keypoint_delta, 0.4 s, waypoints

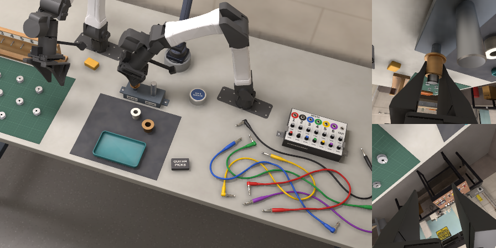R -342 1377 1078, -8 74 -67, 79 -37 -50, 58. L -96 1490 1175, -49 87 3, -6 0 -100, 24. Camera 1562, 5 83 56, 100 -6 0

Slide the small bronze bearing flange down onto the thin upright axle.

R500500500500500500500500500 L500525500501500510500500490
